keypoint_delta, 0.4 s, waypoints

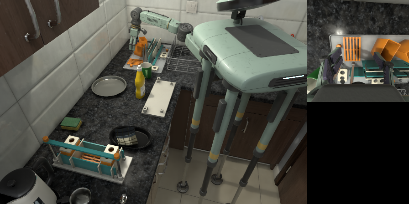R -146 769 1547, -13 99 7, 24 -3 97, 87. Base. Camera 907, 0 65 76, 100 0 0

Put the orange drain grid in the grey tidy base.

R470589486484494493486501502 B500500500
